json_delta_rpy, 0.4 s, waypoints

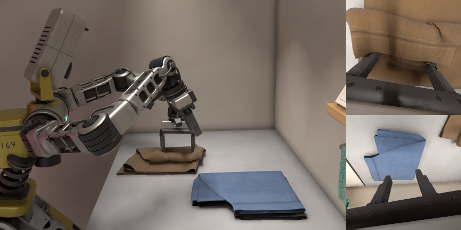R 502 -268 997, 43 3 -90, -8 100 0, 52. L 511 74 814, -1 -2 -100, -94 34 0, 104. Base. Camera 237 -1463 1350, 16 96 -24, 98 -18 -4

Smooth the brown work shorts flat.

{"left": {"position": {"x": -6.9, "y": -27.8, "z": -0.3}, "rotation": {"roll": -1.3, "pitch": 0.6, "yaw": 1.4}}, "base": {"forward": 0.2, "left": 0.0, "turn_left": 0.0}}
